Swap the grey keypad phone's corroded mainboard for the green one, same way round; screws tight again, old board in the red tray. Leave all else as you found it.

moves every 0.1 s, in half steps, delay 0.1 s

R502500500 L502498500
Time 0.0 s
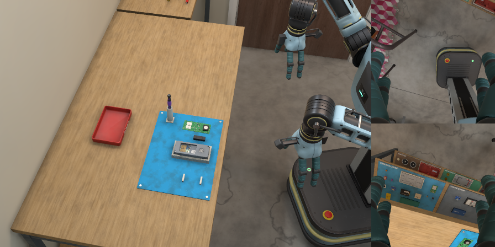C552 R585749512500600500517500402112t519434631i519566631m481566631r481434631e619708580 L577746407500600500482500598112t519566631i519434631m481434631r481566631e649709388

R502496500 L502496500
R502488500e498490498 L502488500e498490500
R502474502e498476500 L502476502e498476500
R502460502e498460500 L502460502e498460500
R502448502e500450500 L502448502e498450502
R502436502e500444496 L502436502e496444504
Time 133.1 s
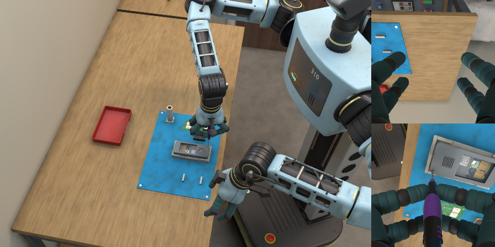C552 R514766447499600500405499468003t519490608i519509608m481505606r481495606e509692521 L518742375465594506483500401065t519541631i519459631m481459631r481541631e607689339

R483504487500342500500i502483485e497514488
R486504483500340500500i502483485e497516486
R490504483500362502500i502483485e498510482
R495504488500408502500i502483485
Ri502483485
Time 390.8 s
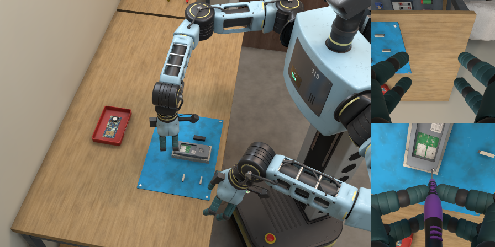C552 R484766438500600499509499400003t518490607i519509607m481505609r481495609e508705511 L517741374466594506482500402058t519537631i519464631m481463631r481536631e606689339

R502490498498482500500i507485486
R503490494498454502500i507485486
R507494489500414502500i507485486
R511494485500378502500i507485486
R515496485500358500500i507485486
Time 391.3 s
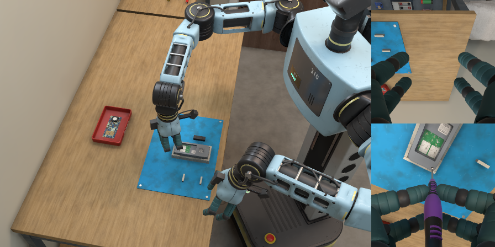C552 R485764436500600498547499411003t518490607i519509607m481505609r481495609e508704510 L517740374466594506482500402058t519537631i519464631m481463631r481536631e606689339

R519496486500350500500i507485486
R521496490500348500500i507485486
R524496496498346500500i507485486
R524496500498346500500i507485486
R525496506500346500500i507485486
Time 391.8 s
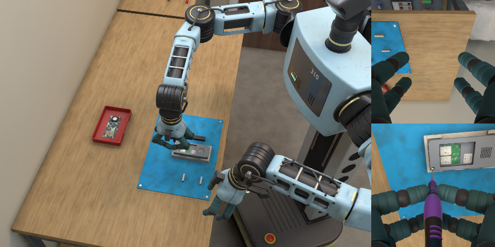C552 R489764434501600499600499497003t518490607i519509607m481505609r481495609e508705509 L517741374466594506482500402058t519537631i519464631m481463631r481536631e606689339

R523496510500346500500i507485486
R521496514500346500500i507485486
R518496519500346500500i507485486
R514498521500346500500i507485486
R510498525500346500500i507485486
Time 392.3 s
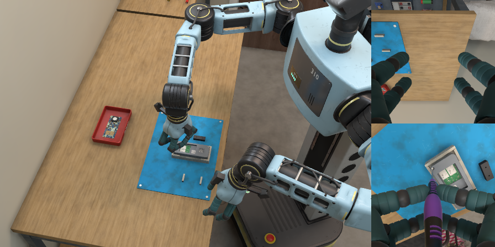C552 R493763436501600500551499586003t518490607i519509607m481505609r481495609e508705511 L517741374466594506482500402058t519537631i519464631m481463631r481536631e606689339

R504500526500346500500i507485486
R500500526500346498500i507485486
R494500525500346498500i507485486
R490498523500346498500i507485486
R488498521498346500500i507485486
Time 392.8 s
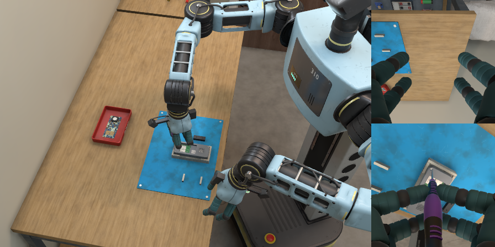C552 R492763441501600502449499586003t518490607i519509607m481505609r481495609e508705515 L517741374466594506482500402058t519537631i519464631m481463631r481536631e606689339

R483498518498346500500i507485486
R481500514498346500500i507485486
R479500508500344500500i507485486
R478500504500344500500i507485486
R478498498500346500500i507485486
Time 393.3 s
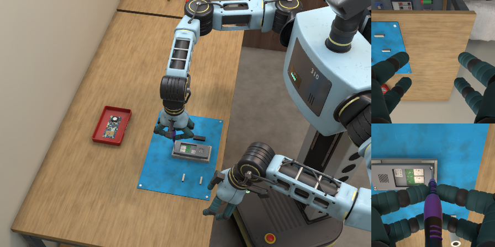C552 R488763443499600501400499496003t518490607i519509607m481505609r481495609e508705517 L517741374466594506482500402058t519537631i519464631m481463631r481536631e606689339

R479498494498346500500i507485486
R481498490498346500500i507485486
R487500489498366500500i507485486
R493500493500412502500i507485486
R498498496500456502500i507485486
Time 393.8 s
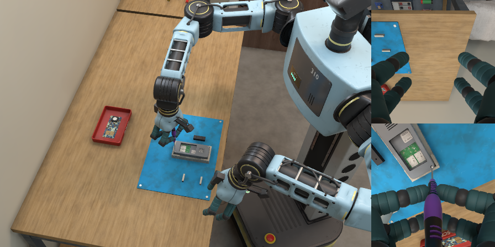C552 R484763441499600499447499415003t518490607i519509607m481505609r481495609e508705514 L517741374466594506482500402058t519537631i519464631m481463631r481536631e606689339

R500498500i507485486
Ri507485486
Ri507485486
R502500502i507485486
R502504502i507485486
R504508502i507485486
R504510502i507485486
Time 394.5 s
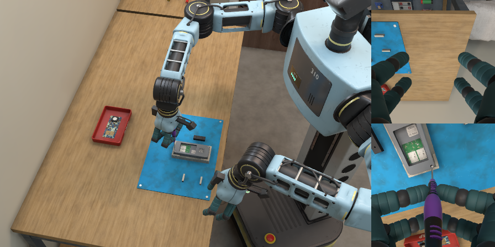C552 R484764440498600500452499412003t518490607i519509607m481505609r481495609e508706514 L517741374466594506482500402058t519537631i519464631m481463631r481536631e606689339

R504510502i507485486
R502508502i507485486
R502506502i507485486
R500506502i507485486
R502508502i507485486
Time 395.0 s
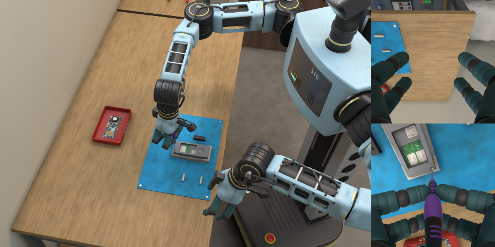C552 R484765440498600500452499412003t518490607i519509607m481505609r481495609e508706514 L517741374466594506482500402058t519537631i519464631m481463631r481536631e606689339

Ri507485486
Ri507485486
Ri507485486
Ri507485486
Ri507485486
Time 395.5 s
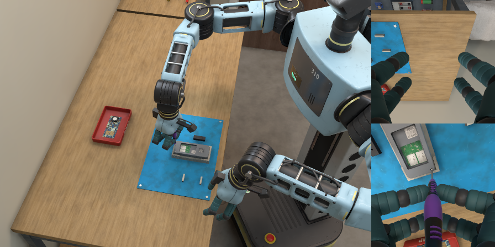C552 R485766440499600499452499412003t518490607i519509607m481505609r481495609e508707514 L517741374466594506482500402058t519537631i519464631m481463631r481536631e606689339

R500506502500498502500i507485487
Ri507485486
Ri507485486
R500506504500500500500i507485486
Ri507485487
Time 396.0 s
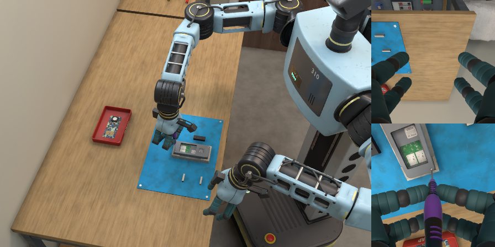C552 R485766440498600499453498412003t518490607i519509607m481505609r481495609e508707514 L517741374465594506482500402058t519537631i519464631m481463631r481536631e606689339

Ri507485487
R503506506500518500500i507485486
R507504511502564502500i507485486e501496508
R514504517502608502500i507485487e499492508
R518504519502640500500i507485486
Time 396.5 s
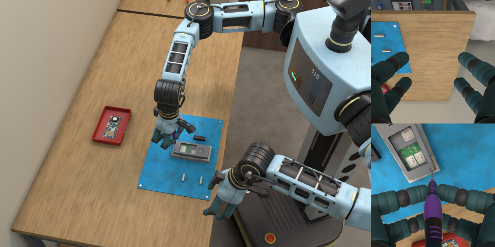C552 R485766441498600500432498427003t518490607i519509607m481505609r481495609e508706515 L517741374466594506482500402058t519537631i519464631m481463631r481536631e606689339

R522504516500654500500i507485486
R523504512500658500500i507485486
R525504506502660500500i507485486
R524504500502660500500i507485486
R524504494502660500500i507485486
